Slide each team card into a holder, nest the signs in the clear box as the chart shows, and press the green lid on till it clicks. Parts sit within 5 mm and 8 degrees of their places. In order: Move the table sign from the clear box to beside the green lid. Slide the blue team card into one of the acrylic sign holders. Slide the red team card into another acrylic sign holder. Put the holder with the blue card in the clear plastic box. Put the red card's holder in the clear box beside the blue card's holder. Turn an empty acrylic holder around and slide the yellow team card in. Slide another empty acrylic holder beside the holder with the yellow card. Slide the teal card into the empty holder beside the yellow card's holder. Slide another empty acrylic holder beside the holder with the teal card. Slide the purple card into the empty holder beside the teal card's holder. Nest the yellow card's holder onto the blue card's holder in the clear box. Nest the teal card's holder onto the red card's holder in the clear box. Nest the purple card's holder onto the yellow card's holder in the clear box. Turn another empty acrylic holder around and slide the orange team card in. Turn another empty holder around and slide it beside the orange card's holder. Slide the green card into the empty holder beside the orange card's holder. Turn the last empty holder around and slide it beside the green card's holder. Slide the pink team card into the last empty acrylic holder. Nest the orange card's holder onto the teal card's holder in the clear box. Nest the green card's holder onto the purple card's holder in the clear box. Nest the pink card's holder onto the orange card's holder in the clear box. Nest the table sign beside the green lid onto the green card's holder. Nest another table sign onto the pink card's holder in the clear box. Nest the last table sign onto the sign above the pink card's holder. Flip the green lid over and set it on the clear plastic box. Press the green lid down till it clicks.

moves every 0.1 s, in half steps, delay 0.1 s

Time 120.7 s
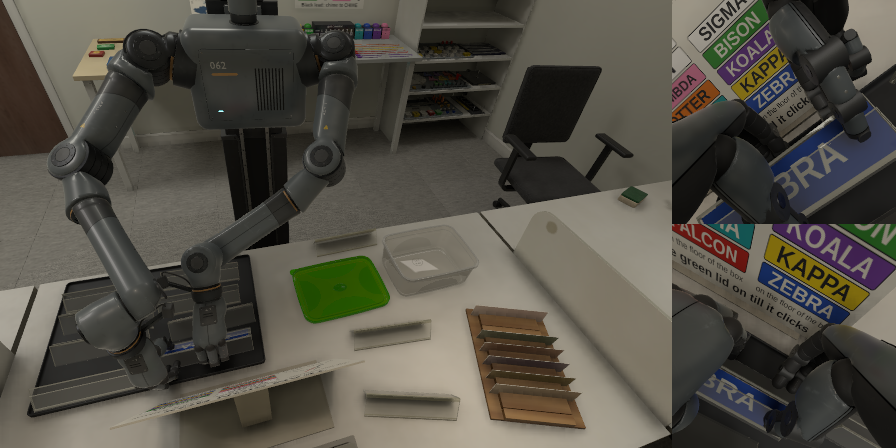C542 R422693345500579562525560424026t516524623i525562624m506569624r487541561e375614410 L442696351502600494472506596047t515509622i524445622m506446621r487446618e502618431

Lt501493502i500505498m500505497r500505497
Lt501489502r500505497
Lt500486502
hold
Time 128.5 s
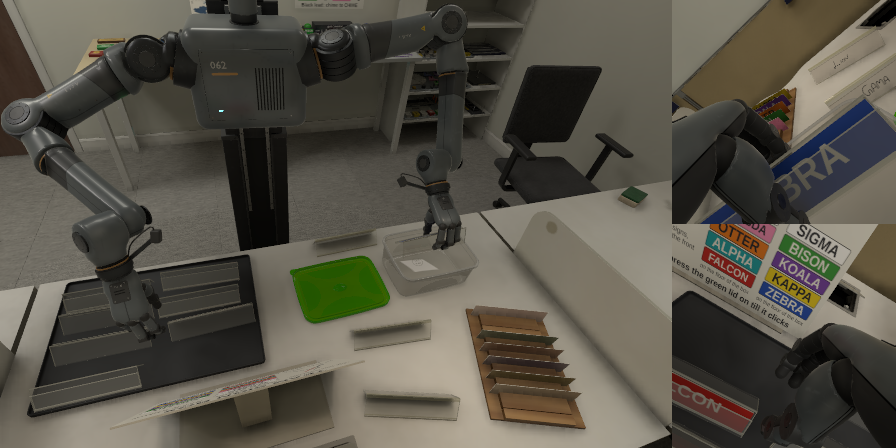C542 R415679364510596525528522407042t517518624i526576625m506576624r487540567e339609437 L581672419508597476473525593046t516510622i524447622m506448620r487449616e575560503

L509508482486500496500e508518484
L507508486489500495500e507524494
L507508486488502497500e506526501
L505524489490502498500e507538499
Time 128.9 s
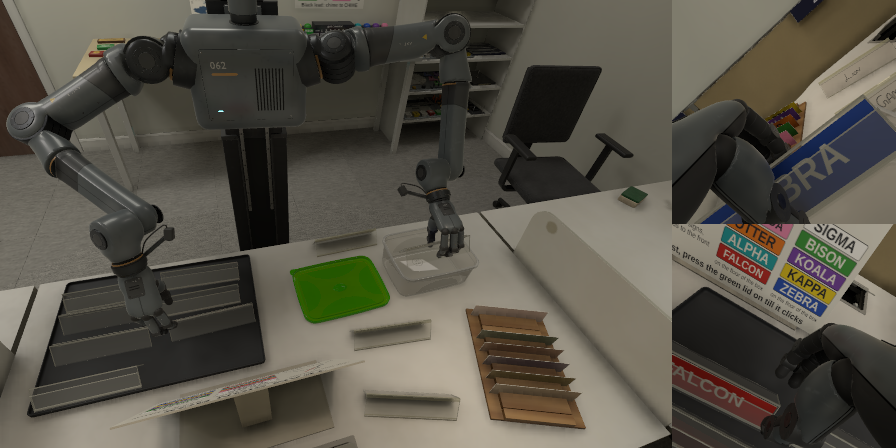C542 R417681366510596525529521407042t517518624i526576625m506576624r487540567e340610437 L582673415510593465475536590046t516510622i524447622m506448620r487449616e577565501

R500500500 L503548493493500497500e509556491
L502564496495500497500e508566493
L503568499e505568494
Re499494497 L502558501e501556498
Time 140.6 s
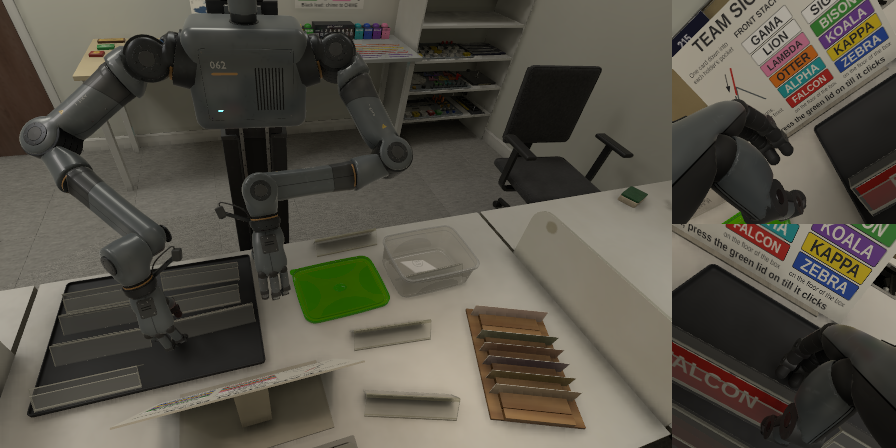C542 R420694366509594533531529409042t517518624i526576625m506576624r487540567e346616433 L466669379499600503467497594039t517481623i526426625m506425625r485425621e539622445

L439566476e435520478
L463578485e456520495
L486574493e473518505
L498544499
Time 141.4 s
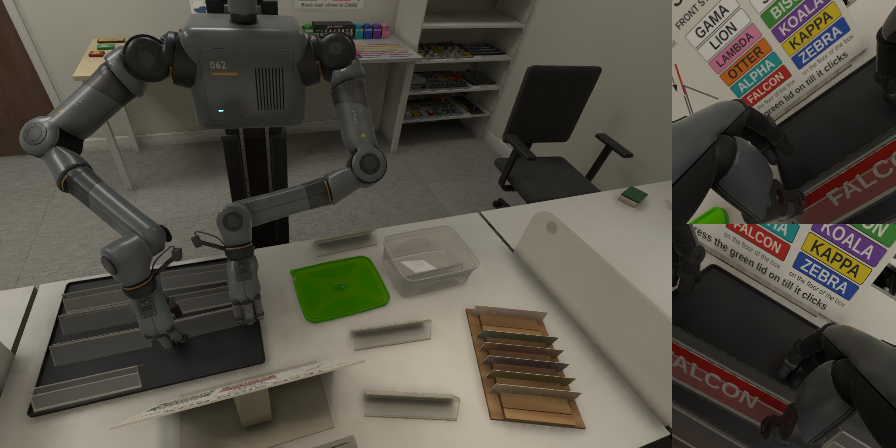C542 R420694366509594533531529409042t517518624i526576625m506576624r487540567e346616433 L456685375499600502467498594039t517481623i526426625m506425625r485425621e528627443

Lt500509500i500503500m500503500r500504500
Lt503507502m500503501r500503501
Lt504508501
Lt503507501i500502501m500503501r500503500
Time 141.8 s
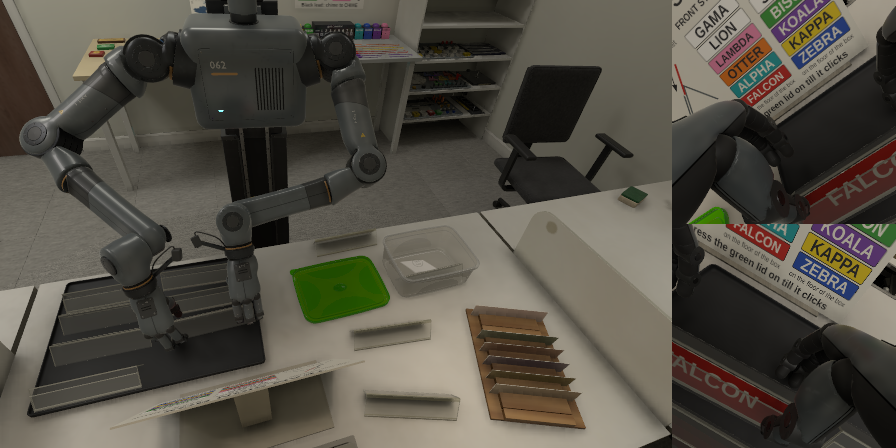C542 R420694366509594533531529409042t517518624i526576625m506576624r487540567e346616433 L456685375499600502467498594044t519488625i526428625m506428625r485428622e528627443

Lt500508500i500502500r500504500
Lt499507500i500502500m500503500r500504500
Lt499507500i500503500m500504500r500504500
Lt499506500m500504500r500504499
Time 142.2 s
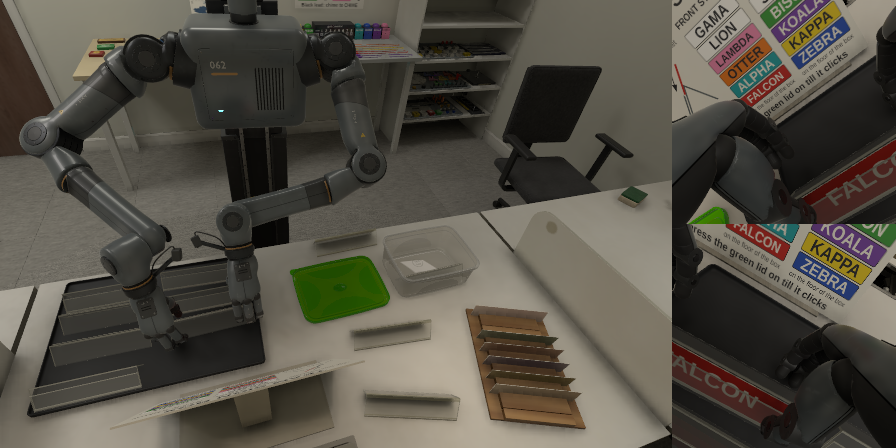C542 R420694366509594533531529409042t517518624i526576625m506576624r487540567e346616433 L456685375499600502467498594050t519497625i526431625m506431626r486432622e528627443

Lt499506499i500503500m500504499r500504499
Lt499507499i500503500m500504499r500504499
Lt499507499i500503500m500504499
Lt500506499i500503500r500502500
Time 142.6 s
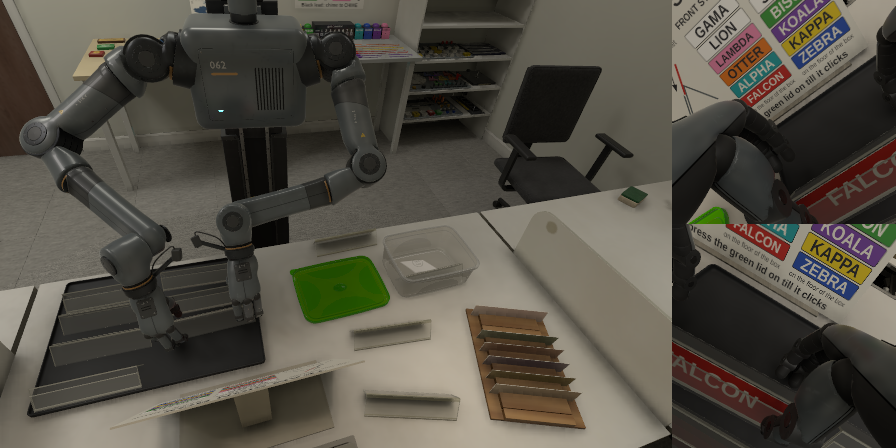C542 R419694366509594533531529409042t517518624i526576625m506576624r487540567e346616433 L456685375499600502467498594054t518506624i525435625m506437625r486437621e528627443

Lt499508498i500504500m500502500
Rt500503500i500498500m500498500 Lt499507498
Rt500506500i500495500m500496500 Li500502499
Rm500496500
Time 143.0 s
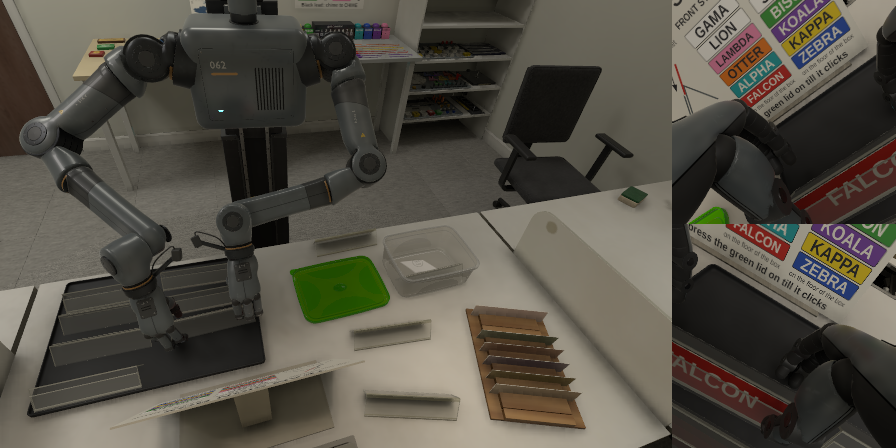C542 R420694366509594533531529409037t517520624i526574625m506574624r487540567e346616433 L456685375499600502467498594059t517514621i525439625m506438625r486438621e528627443

Rt500505500i500495500m500496500
Rt500504500i500496500m500496500 Lt500501500
Rt500499500i500496500m500501500
Ri500496500m500501500
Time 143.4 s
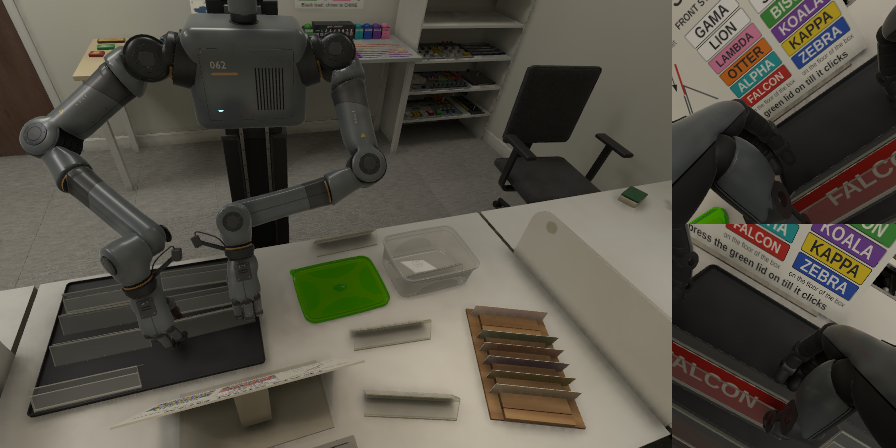C542 R420694366509594533531528409031t517523624i525568625m506572625r487540567e346616433 L456685375499600502467498594060t517515621i525439624m506439625r486438621e528627443

Ri500496500
Ri500495500
Ri500495500
Rt500504500i500499500m500499500
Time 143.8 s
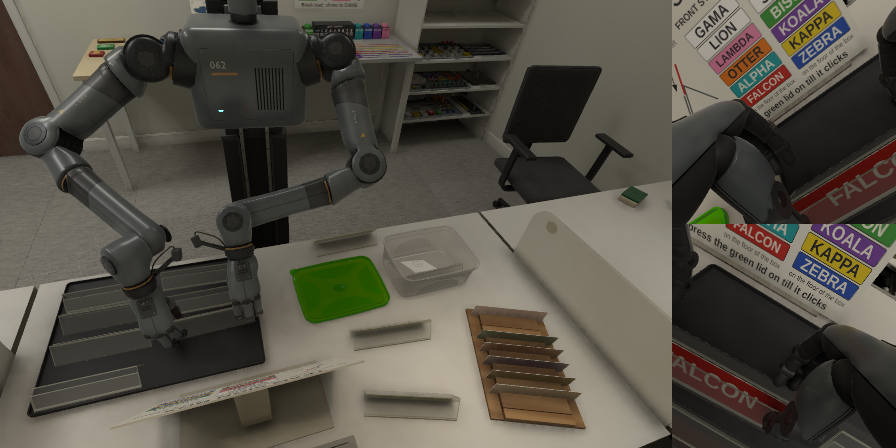C542 R419694366509594533531529409031t517521624i525564625m506573625r487540567e346616433 L456685375499600502467498594060t517516621i525439624m506439625r486438621e528627443

Rt501509498i500499499m500497499r500500498
R500500500502500501500r500500497
R502500496507500503500t501508498i500496499m500497499r500500497
R503500495513500506500t500507499m500496499r500500497
R503500493517498506500
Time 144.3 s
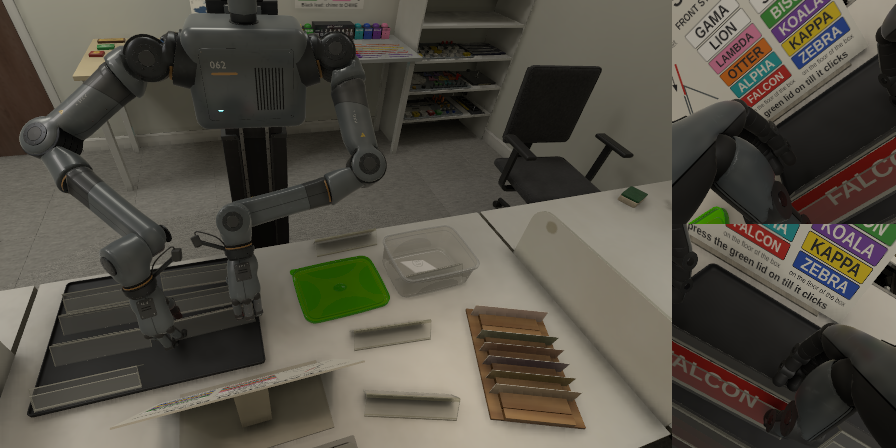C542 R420694366508593536531532410027t517524623i525565625m506571624r487540564e348615431 L456685375499600502467498594060t517516621i525439624m506439625r486438621e528627443

R503498493519498507500r500501498
R503498493519500507500
R503500493519500507500 L496502500
R503500493517500506500 L479508492
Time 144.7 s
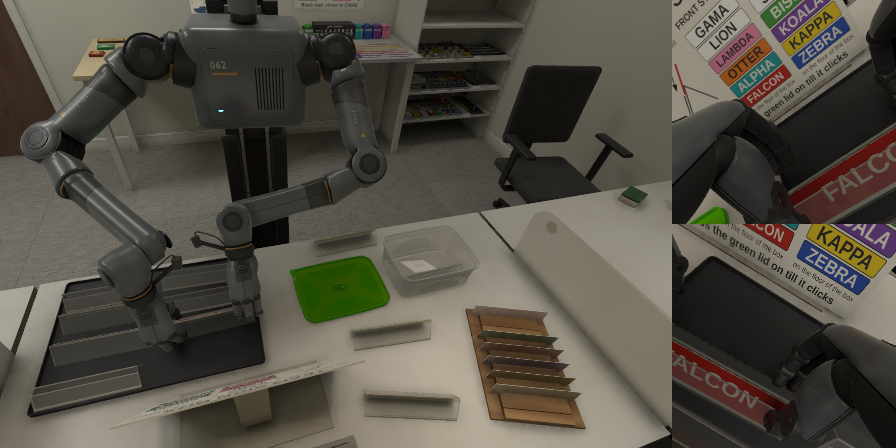C542 R420693364504587548529545416027t516524624i525564625m506570624r487541561e353615425 L456685375499600502467498594060t517516621i525439624m506439625r486438621e528627443

R502500492517500506500 L462516487
R502502492517500506500 L453518482
R501502494516500508500 L451518481500502500500
R500500496511500505500m500499500 L451520481
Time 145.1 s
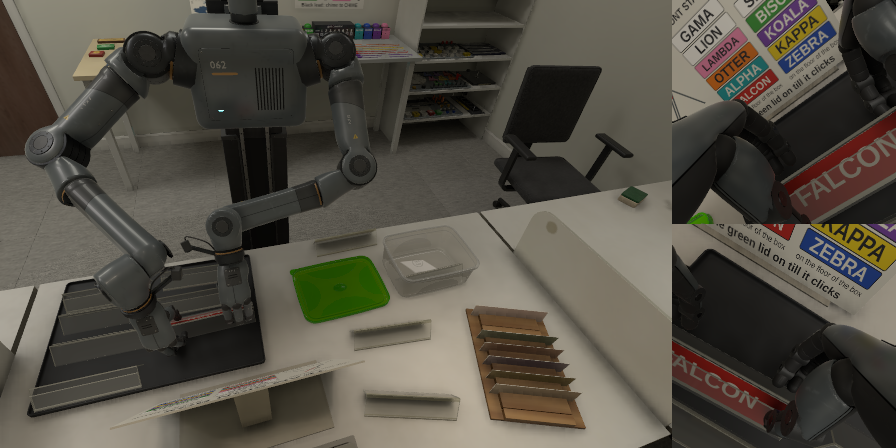C542 R421693363500581559527557422027t516523624i525563624m506570624r487541561e359615420 L448689372499600503467497594060t517516621i525439624m506439625r486438621e518628440

L454518485
L471510491
hold
hold
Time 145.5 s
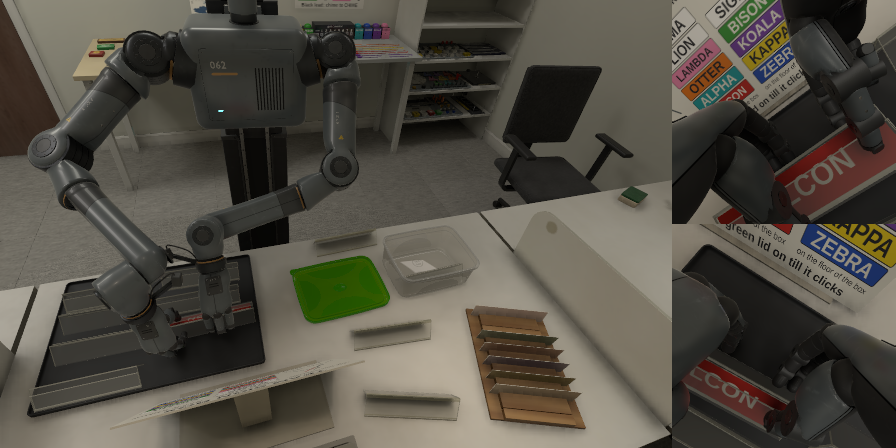C542 R420693363499579562526560424027t516524624i525564624m506570624r487541561e359615419 L440692369499600503468497595060t517516621i525439624m506439625r486438621e510628439

R502502501
hold
hold
L498512499502502501500e498496495
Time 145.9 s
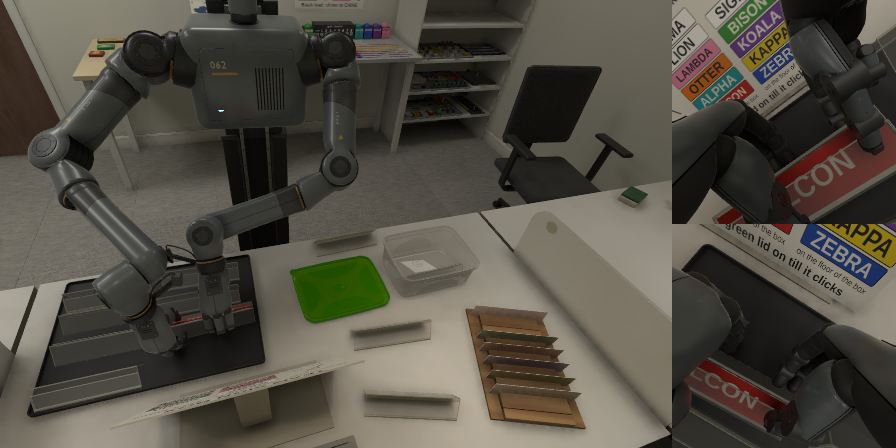C542 R421693363499579562526560424027t516524624i525563624m506570624r487541561e359615419 L441692369499600502468497595060t517516621i525439624m506439625r486438621e511628439

L496522498505502503500
L496522498
L497518501
L499512502
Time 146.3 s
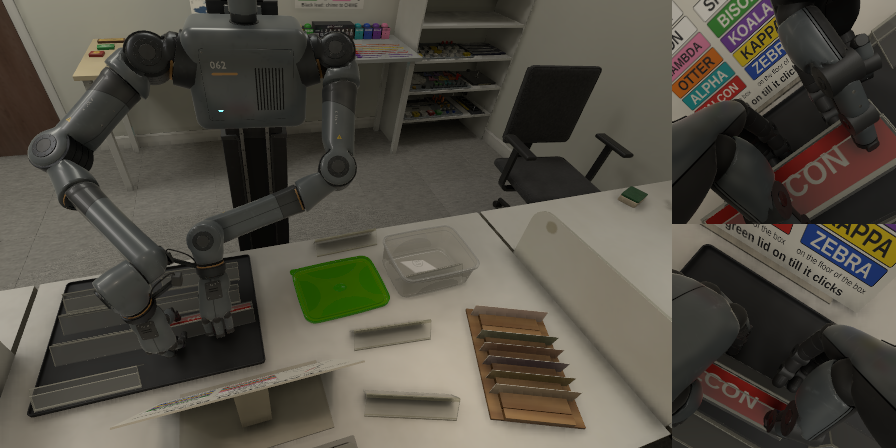C542 R421693363499579562526560424027t516524624i525563624m506570624r487541561e359615419 L440696369498600505469495595060t517516621i525439624m506439625r486438621e509628439

L500504500
hold
hold
Lt498494501i500505498m500503500r500505498
Lm500505497
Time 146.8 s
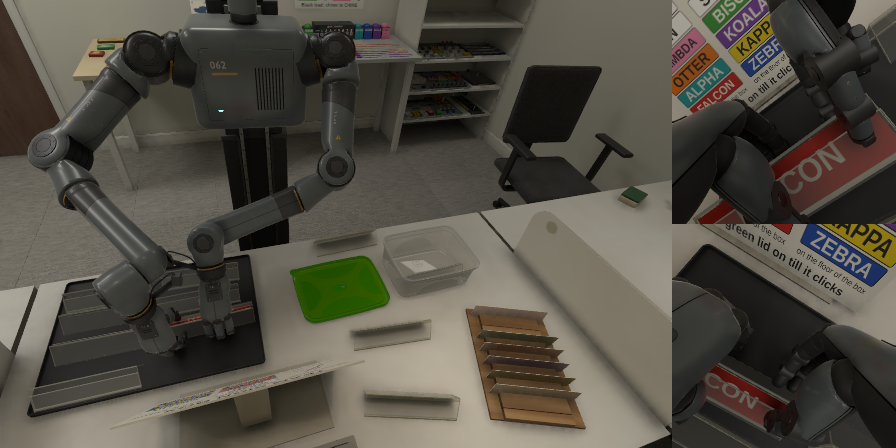C542 R421693363499579562526560424027t516524624i525563624m506570624r487541561e359615419 L440697369498600505469495595058t517514621i525440624m506439625r486439621e509628439

Lt499494501i500505498m500505497r500505498
Rt502508498m500499500 Lt501493501i500505498m500505497r500505498
Lt501493501i500505498m500505497r500505498
Lt501489502i500505498r500505498
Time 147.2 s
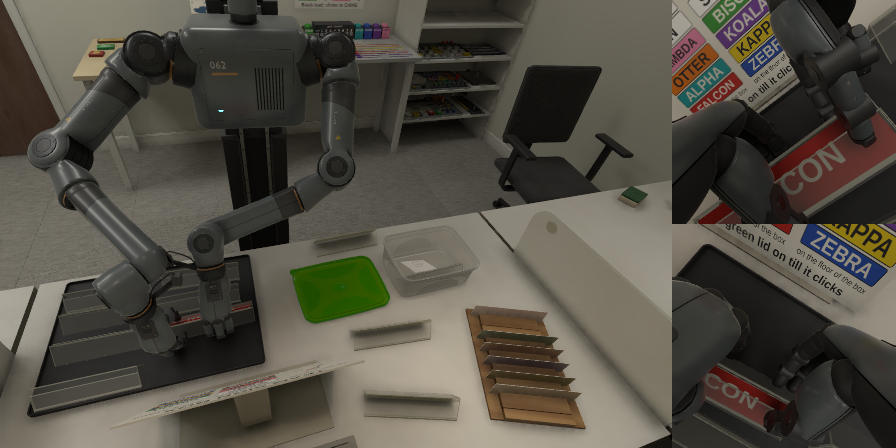C542 R421693363499579562526560424026t517524623i525563624m506570624r487541561e359615419 L440697369498600505469495595046t516507622i524444622m506444622r487445618e509628439

Lt501486502m500505498r500505498
hold
Lt500487502
Lt500491501
Lm500505497
hold
Rt501506499i500498499
R500500500t500502500i500499500m500499500
Rt500499500i500501500m500501500
R500498500t500499500i500501500m500502500
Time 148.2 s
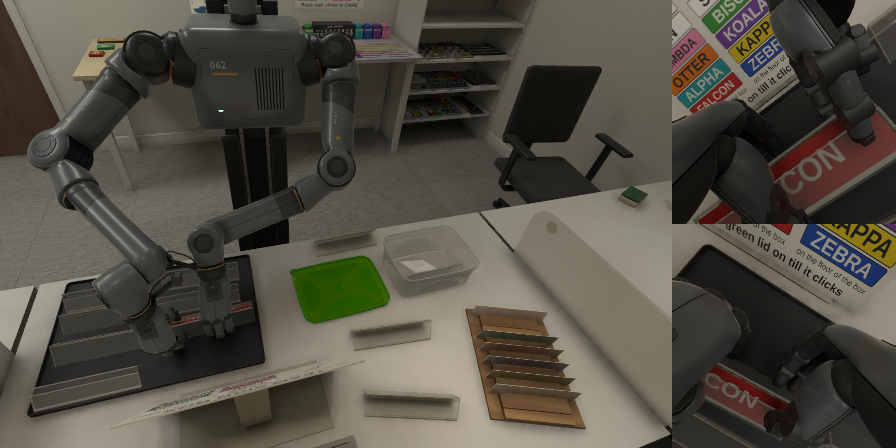C542 R421693363499579562526560424028t516523623i525564625m506570624r487541561e359615419 L440697369498600505469495595046t516506623i524444622m506444622r487446618e509628439

R498494499t500498500i500502500m500503500
R486474496t500497500i500503500m500503500
R469454490t500496500i501506500m500504500r500500501
R444448487498500499500i501509500m500502500r500499503
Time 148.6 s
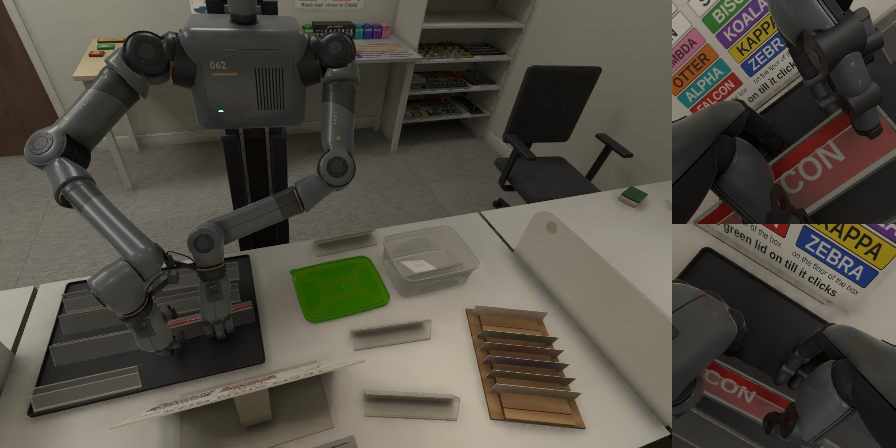C542 R417687362499579562526560424035t516520623i525568625m506574624r487541561e357612419 L440697369498600505469495595046t517506623i524444622m506444622r487446618e509628439

R427454490494498499500i501507500r500499504 L499496502
R431462516481496498500i500503500r500499504e429456544 L505470503
R442468543470496497500 L514442507
R451474561466496497500 L543432520
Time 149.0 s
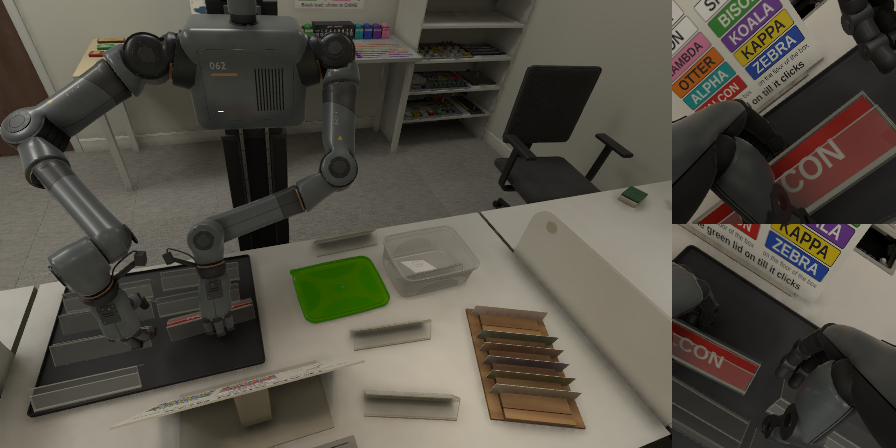C542 R403679364499586551529549418040t516519623i526575625m506575624r487540566e342603429 L441691370498600505469495595046t517506623i524444622m506444622r487446618e513627438

R459476565464496496500 L571436533e586490514
R461478564464494496500 L588442539e595488523
R460480561466494497500 L590446540501500498500e594488531
R459482560466496497500 L588454539e588488535
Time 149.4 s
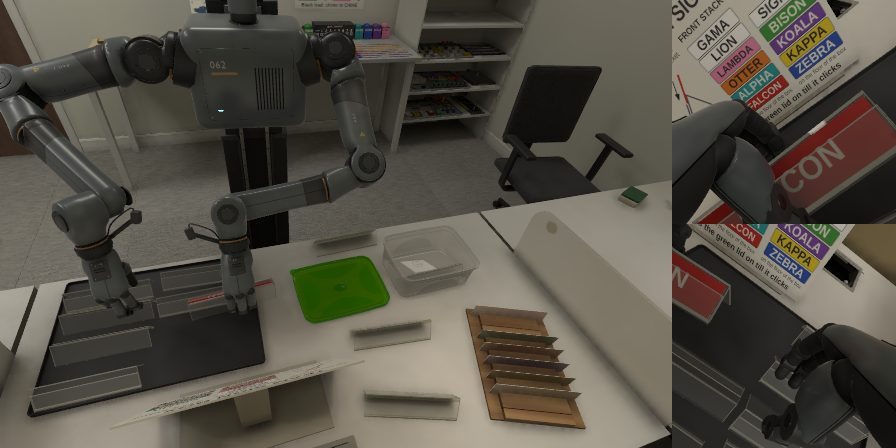C542 R394674377498597526533525409040t516519623i526575625m506575624r487540566e329587447 L458678377498600504469495595046t517506623i524444622m506444622r487446618e532625443

R458482557466496497500 L586460538501500498500e583484539
R466484548472496498500e497404534 L578470537e573482543
R477488535479498497500e507418512 L571482533500500500500e564482543
R480492528484498497500 L568492530e557482542
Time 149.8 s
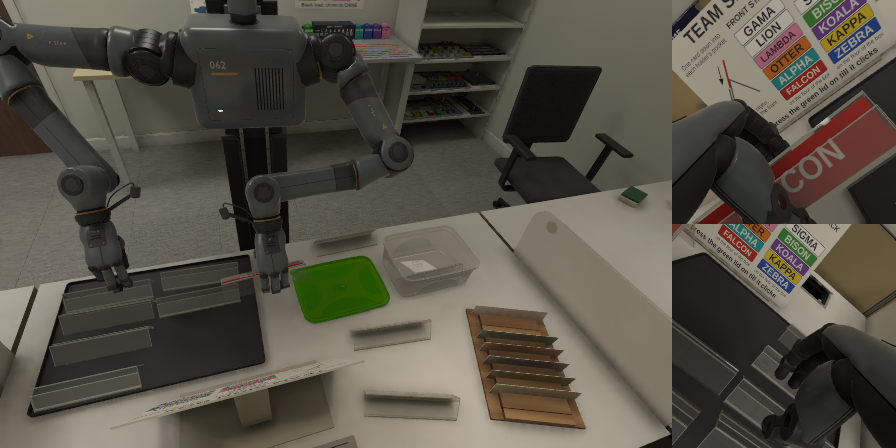C542 R387670386499600504536504407040t516519623i526575625m506575624r487540566e327567455 L475671385498600503469496595046t517506623i524444622m506444622r487446618e548621452

R488500525492496498500 L578496532501500498500e561478553
L590498540499500497500e570468568
L600500547e573458581
L601500548e569450583
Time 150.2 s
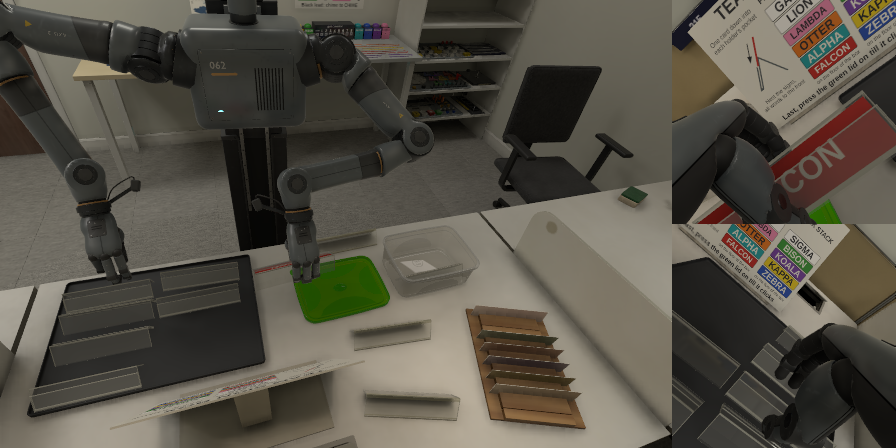C542 R386671389500600500538500407040t516519623i526575625m506575624r487540566e328561454 L494670393499600503469497595046t517506623i524444622m506444622r487446618e563615467

L602498546500500500500e561440586
L601498543e553428585
L600498545498500499500e544418585
L600500547e535410581
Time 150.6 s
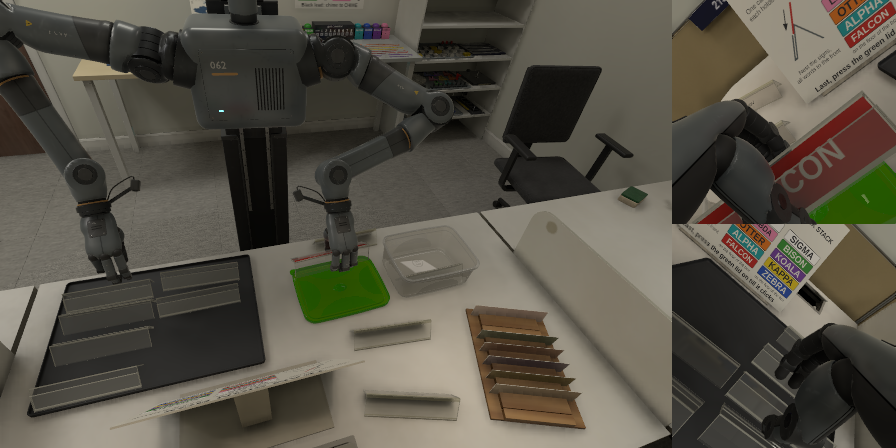C542 R386671389500600500538500407040t516519623i526575625m506575624r487540566e329561454 L516670403499600502468498595046t517506623i524444622m506444622r487446618e575600486

L600500547
L603498544
L602498546499500497500
L600498545
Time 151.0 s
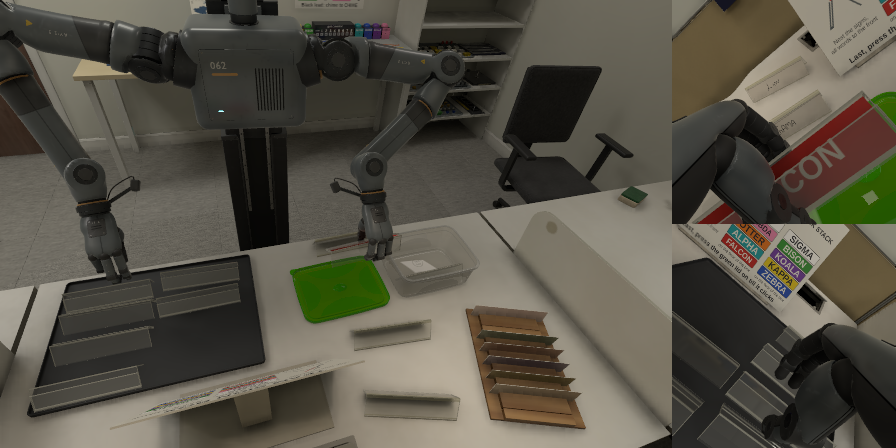C542 R386670389500600500538500407040t516519623i526575625m506575624r487540566e329560454 L538670413500600501468499595046t517506623i524444622m506444622r487446618e578578500

L600498545
L600500545500500500500
L602500546
L603498544
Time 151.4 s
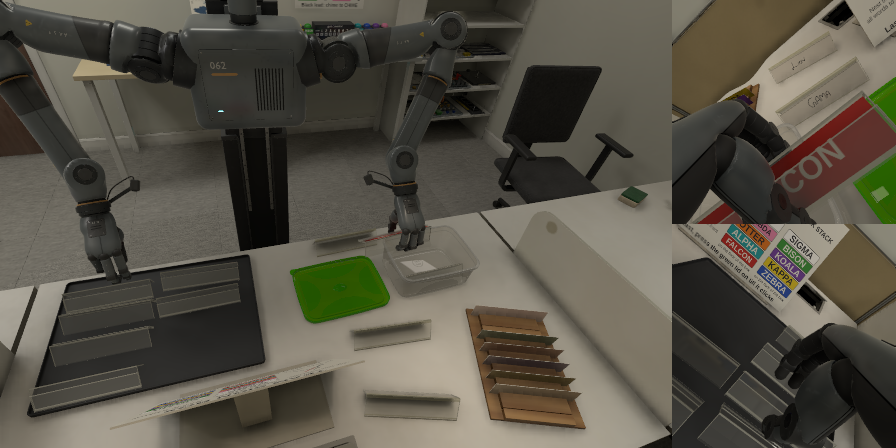C542 R386671389500600500538500407040t516519623i526575625m506575624r487540566e329560454 L560670422500600500468500595046t517506623i524444622m506444622r487446618e574559506

L593498542500500500500
L581500538
L553500527
L523500513
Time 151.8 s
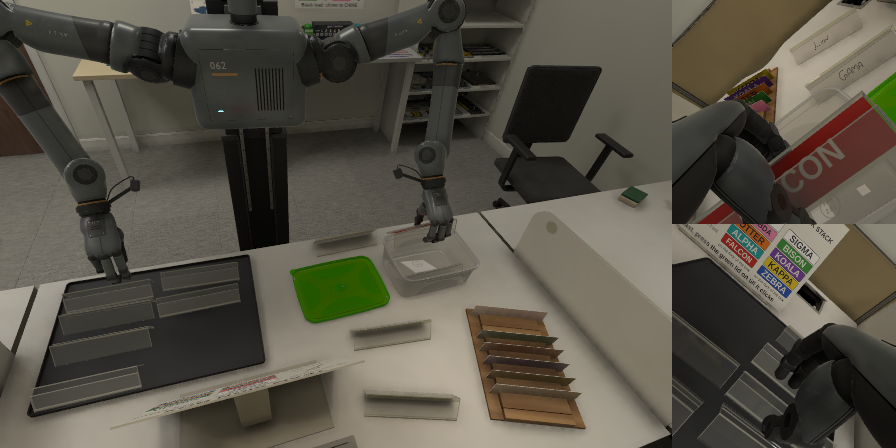C542 R386670389500600500538500407040t516519623i526575625m506575624r487540566e329560454 L577670430500600500469500595046t517506623i524444622m506444622r487446618e572552507

hold
hold
hold
hold
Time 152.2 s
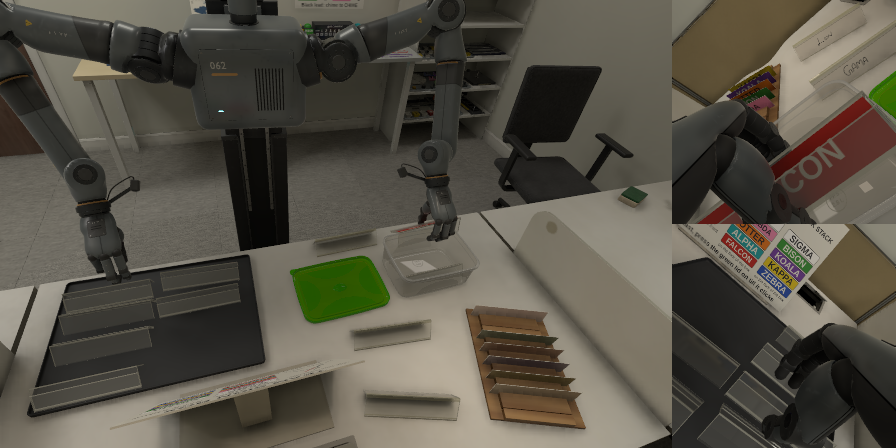C542 R386671389500600500538500407040t516519623i526575625m506575624r487540566e329560454 L577670430500600500469500595046t517506623i524444622m506444622r487446618e572552507

hold
R501500503
hold
hold
L503524495492504498500
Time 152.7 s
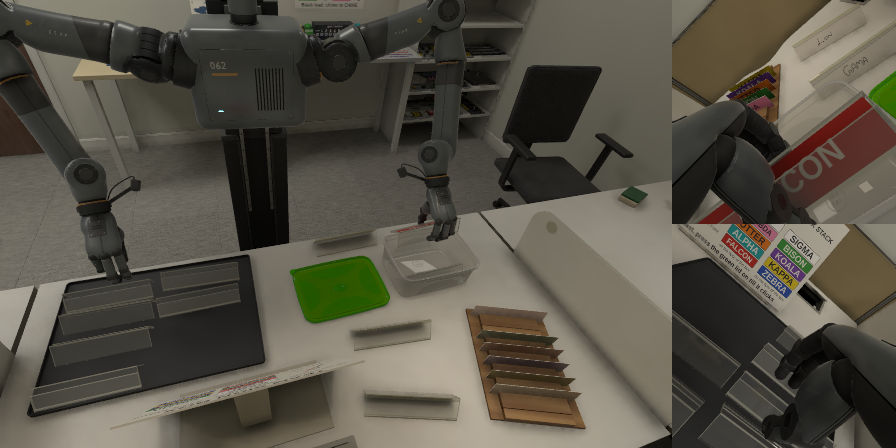C542 R386671389500600500538500407040t516519623i526575625m506575624r487540566e329560454 L577670430500600500469500595046t517506623i524444622m506444622r487446618e572552507

L502550490486508496500
L502568490490508498500
L502576496496504500500
L503574499498500499500
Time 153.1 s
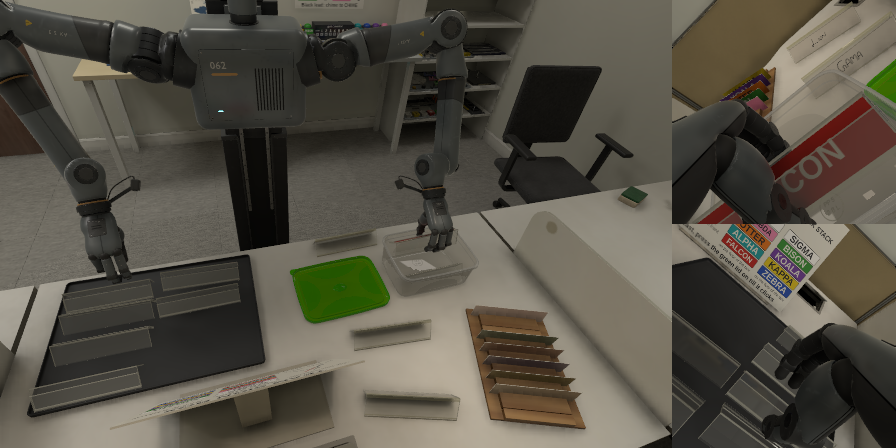C542 R386671389500600500538500407040t516519623i526575625m506575624r487540566e329560454 L577684428501600493473507596046t517506623i524444622m506444622r487446618e576565505

L502570501
L499556502
L499540502
L501520503
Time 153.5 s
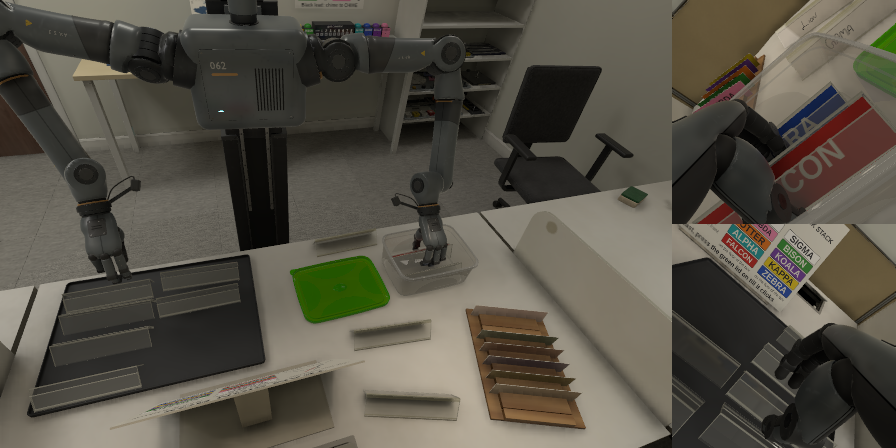C542 R386671389500600500538500407040t516519623i526575625m506575624r487540566e329560454 L577696428502600492473508596045t518506623i524444622m506444622r487446618e578577503

L500506500
hold
L500498500
Lt500499500i500498500m500497500r500497501
Lr500497500
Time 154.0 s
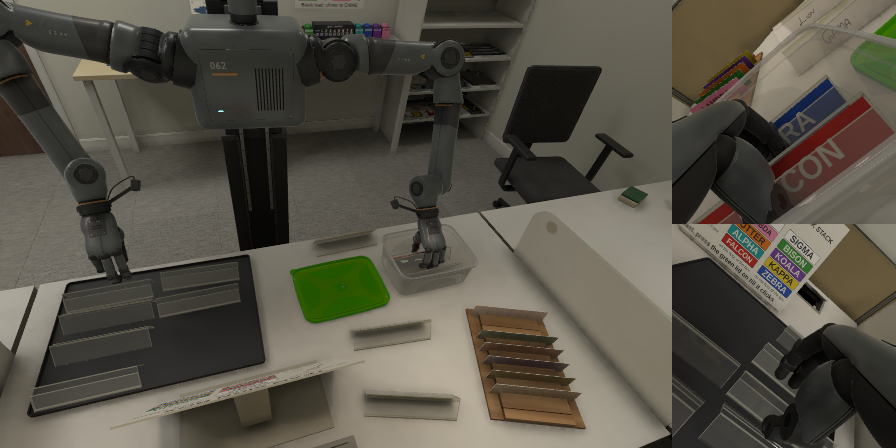C542 R386671389500600500538500407040t516519623i526575625m506575624r487540566e329560454 L577697428502600492473508596046t518506623i524443622m506444622r487446618e578578503

Li500497500m500497500r500497500
Li500497500m500497500r500497500
Lr500496501
L500500500t500501500i500497500m500498500r500496501
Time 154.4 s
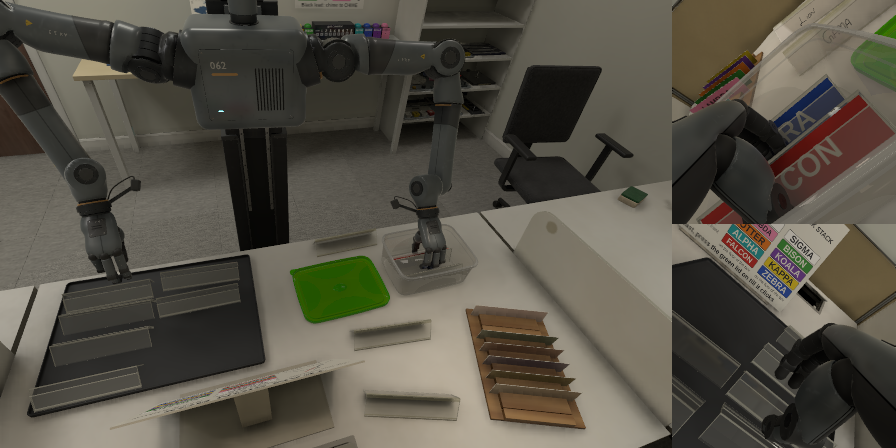C542 R386671389500600500538500407040t516519623i526575625m506575624r487540566e329560454 L577697428502600492473508596049t518505623i525439622m506440622r486442619e578577503

Lt500501500i500499500m500499500r500498501
Li500500499
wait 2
L499492502
L498482504m500501500
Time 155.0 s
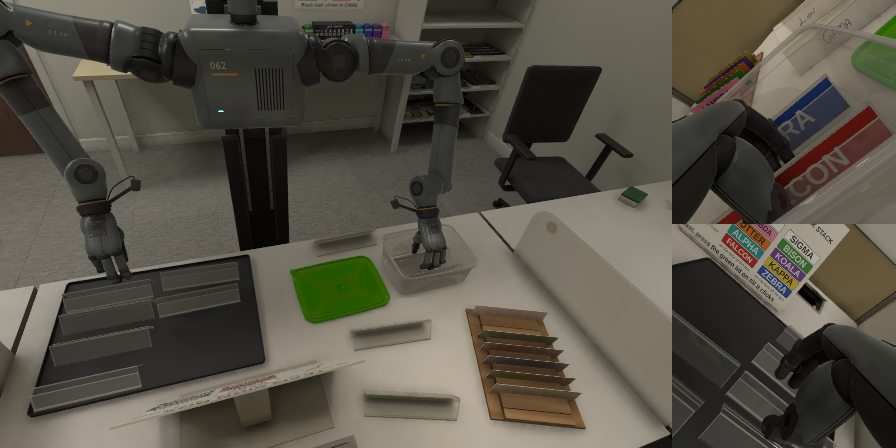C542 R386671389500600500538500407040t516519623i526575625m506575624r487540566e329560454 L577697428502600492473508596051t518506623i525438621m506439621r486439620e578577503

L498468504m500501500
L497456505
L497438505
L497426507i500502500m500500501
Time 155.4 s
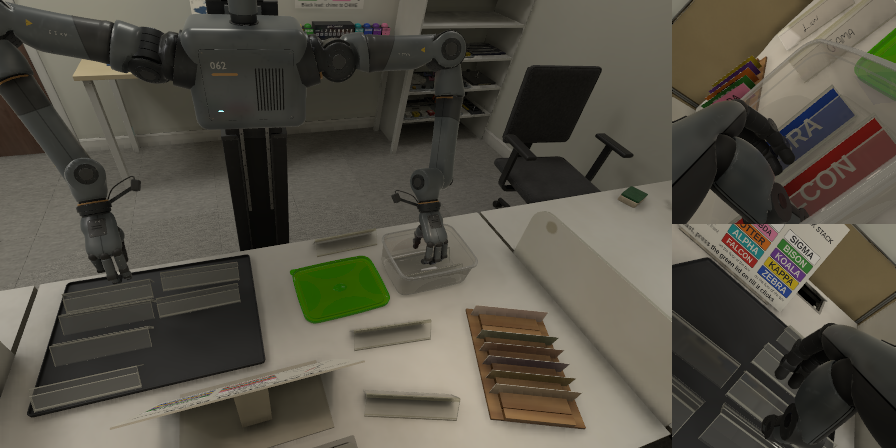C542 R386671389500600500538500407040t516519623i526575625m506575624r487540566e329560454 L577689429502600492473508596050t518506623i525438621m506440621r486439620e576568505

L498420504502500501500
L502418501504498502500i500503500r500500501
L507428494510494502500m500500501
L512442488514494504500i500503500m500501501
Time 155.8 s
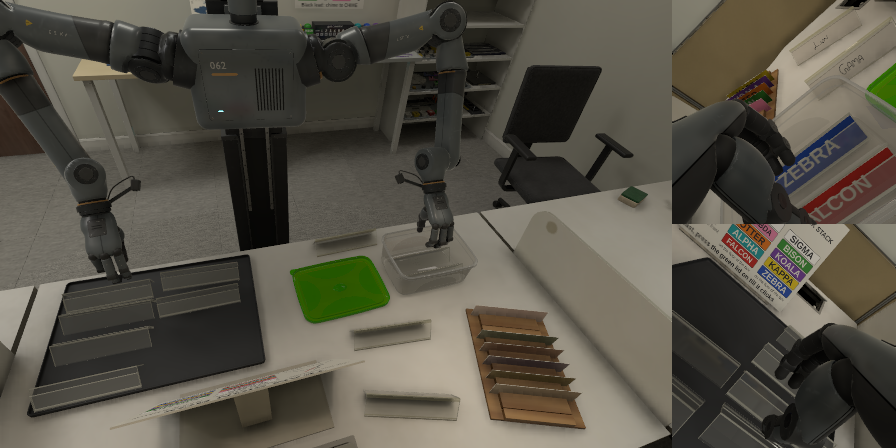C542 R386671389500600500538500407040t516519623i526575625m506575624r487540566e329560454 L578672430502600494471506596049t518506623i525441621m506440622r486439620e572552508

L507470490r500501500
L502490496i500503500m500500501
hold
L502500501500498500500
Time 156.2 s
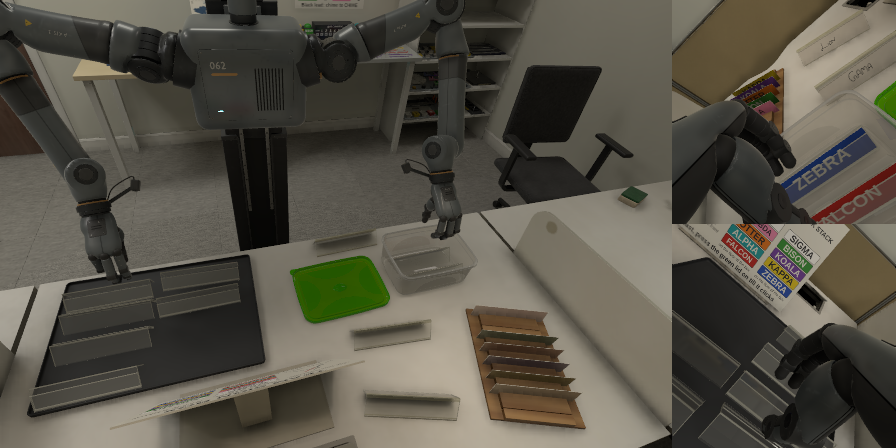C542 R386671389500600500538500407040t516519623i526575625m506575624r487540566e329560454 L579666428500600500469500595047t518506623i524444622m506440624r486439621e570549507

Li500500501
L500500500500500500500i500499501
Li500499501
Li500498501
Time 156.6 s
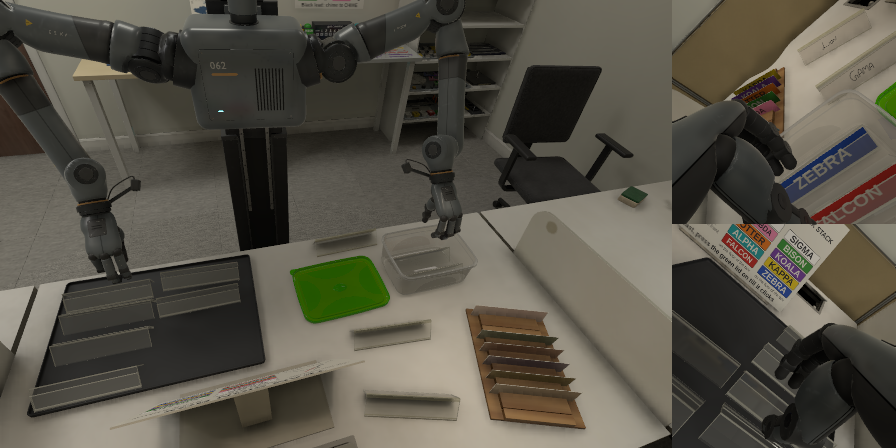C542 R386671389500600500538500407040t516519623i526575625m506575624r487540566e329560454 L579666428500600500469500595048t518506623i524444622m506440624r486440620e570549507

R501494498
R506470487500502500500e526448473 Li500498501
R511442476500506500500
R515420467500508500500 Li500499501
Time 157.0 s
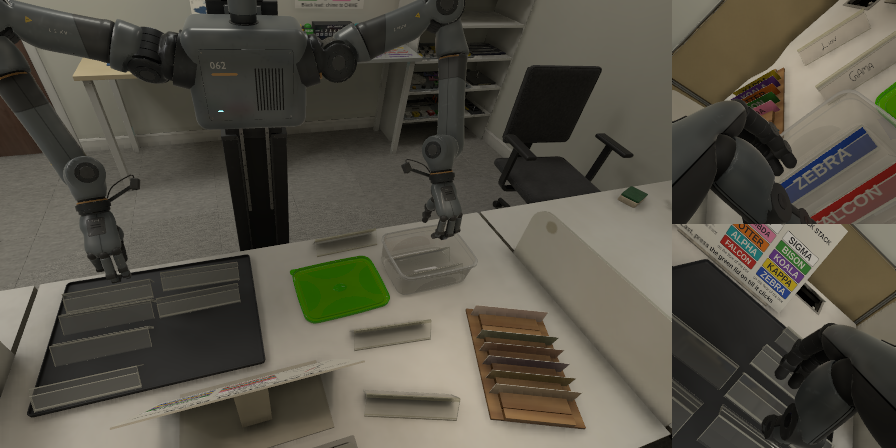C542 R387666387500600500536500407040t516519623i526575625m506575624r487540566e334550449 L579666429500600500469500595049t518506623i525442624m506440624r486440620e570549507

R516408466500508500500 Li500499501
R519402465501508498500 Li500499500
R517404464500508500500 Li500499500
R515406463500508500500
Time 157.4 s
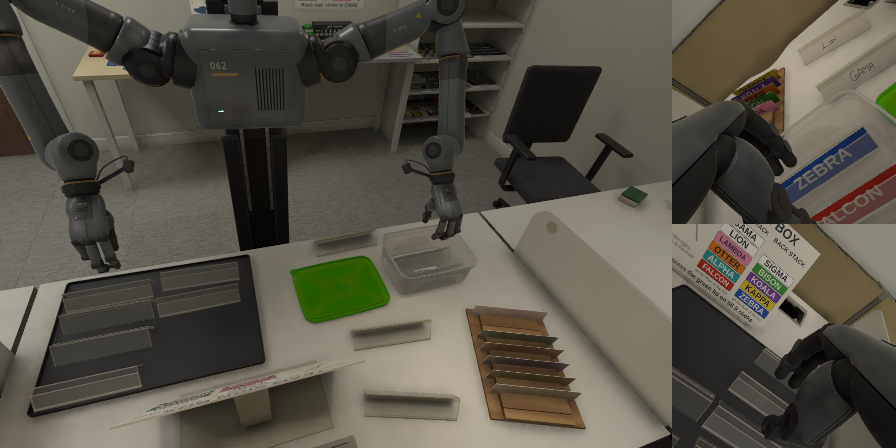C542 R391646380500600500530500405040t516519623i526575625m506575624r487540566e347531450 L579666429500600500469500595049t518506623i525440624m506440624r486440620e570549507

R517408464500508500500
R516430470500506500500e542458524
R510456483e511486519
R502472490500502500500e496496518
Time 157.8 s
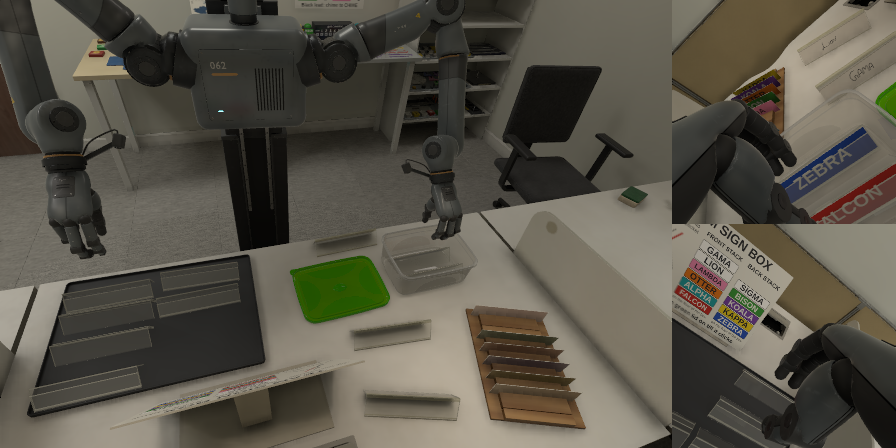C542 R394629373500600500526500403040t516519623i526575625m506575624r487540566e356521455 L579666429500600500469500595050t518506623i525440624m506440624r486440620e570549507

R501474489e495500515
R503472488500504500500e496500514
R505470489e499498513
R508460484500504500500e500496513
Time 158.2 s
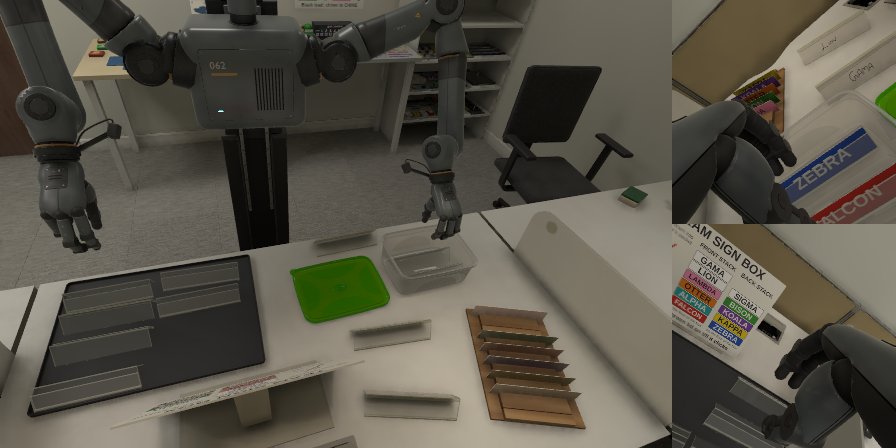C542 R395623370501600500524500403040t516519623i526575625m506575624r487540566e356521458 L579666428500600500469500595050t518506623i525440624m506440624r486440620e570549507

R510446478499506502500e502494514
R508454484e504496511
R503476493500502500500
hold
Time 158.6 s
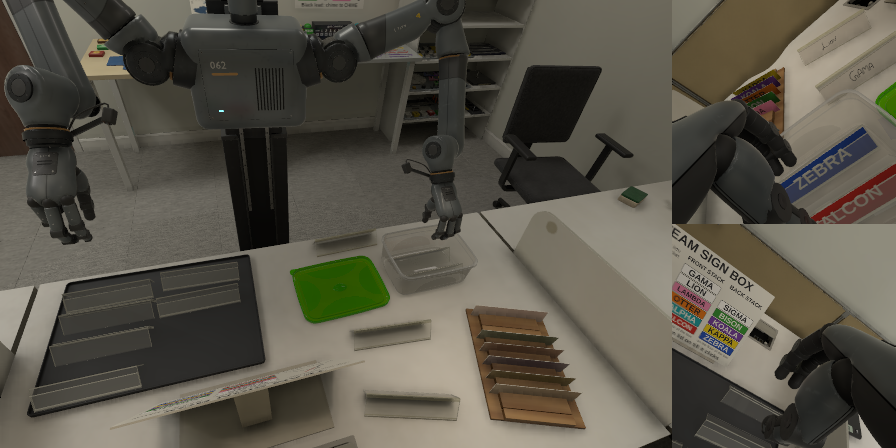C542 R396614367500600500521500402040t516519623i526575625m506575624r487540566e356520461 L579666429500600500469500595050t518506623i525440624m506440624r486440620e570549507

hold
hold
B500500503
B500500512
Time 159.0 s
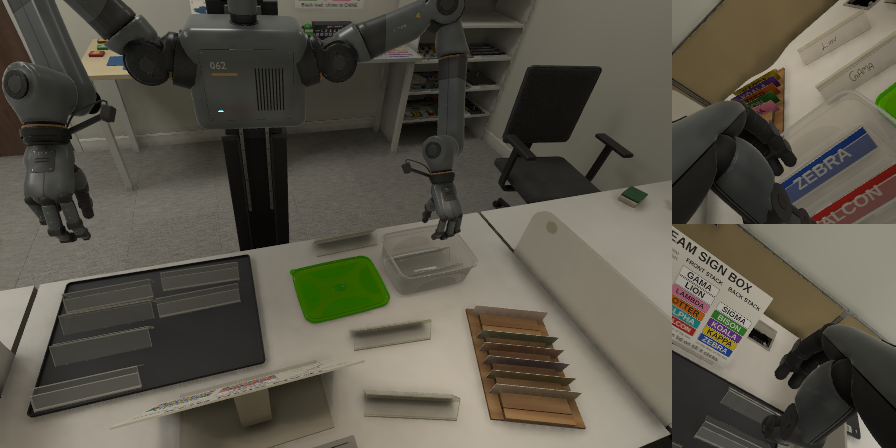C542 R397614367500600500521500402040t516519623i526575625m506575624r487540566e356520461 L579666429500600500469500595050t518506623i525440624m506440624r486440620e570549507

B500500525
R503500499 B500500538
R504500500 L503500504 B500500549
B500500558
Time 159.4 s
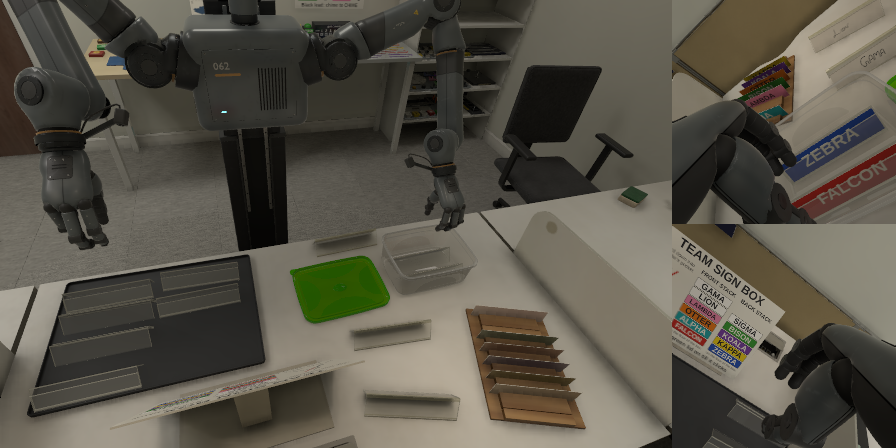C542 R411614362500600500531500405040t516519623i526575625m506575624r487540566e361520451 L586666443500600500459500591050t518506623i525440624m506440624r486440620e569549520

B500500565
R502500501 B500500571
B500500576
B500500579
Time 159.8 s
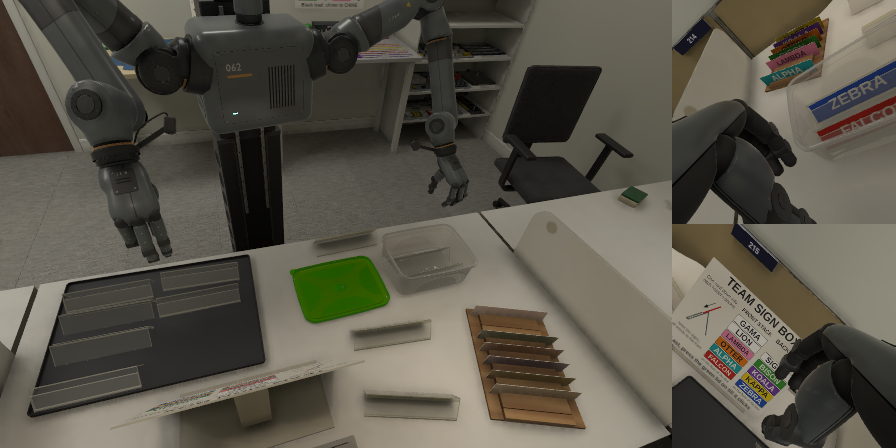C542 R440614358500600500550500413040t516519623i526575625m506575624r487540566e373520434 L595666472500600500441500581050t518506623i525440624m506440624r486440620e562549545

B500500579
B500500577
B500500575
L498500501 B500500569
